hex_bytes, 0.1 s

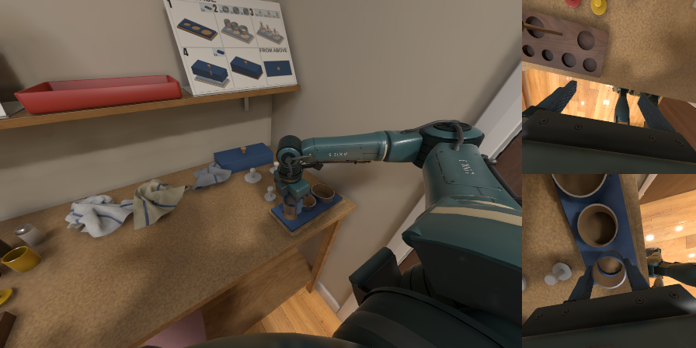R 101 411 407, 14 99 9, 52 0 -86, 52. L -460 261 51, 0 100 0, 85 0 52, 110. Base. Head -32 36. Camera 519, 0 58 81, 100 0 0

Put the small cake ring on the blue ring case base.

7F87FF82E8008008008D3800800800800800800000800800800800800
